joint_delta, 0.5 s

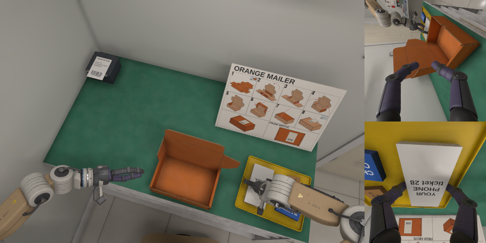R joints 100 34 -120 105 -62 -17 85, 445 -282 821, 30 -8 -95, 27 96 0, 82, tips 0 -48 146, 0 51 146. L joints 52 67 -55 113 -34 24 64, 410 172 996, 25 -91 -34, -10 33 -94, 26, tips 0 21 146, 0 -21 147. Torso joints 468. Base. Camera 214 6 1896, 41 4 -91, 10 -100 0

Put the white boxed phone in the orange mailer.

R501501500500499501499479t500523497i500463494 L500500500500500500500501t500500499i500500500 B500500500
